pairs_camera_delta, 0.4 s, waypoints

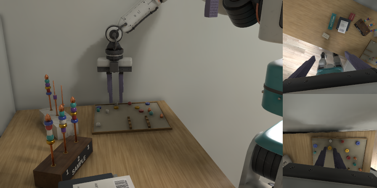R -101 22 1094, 0 95 32, 100 -1 1, 28. L 162 -123 404, 0 95 32, -66 -24 71, 128. Base. Camera 416, 0 -95 -32

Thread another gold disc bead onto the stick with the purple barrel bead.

R: position x=-1 y=+23 z=+8 | L: position x=+0 y=+0 z=+0 | base forward=+0 left=+0 turn_left=+0.0
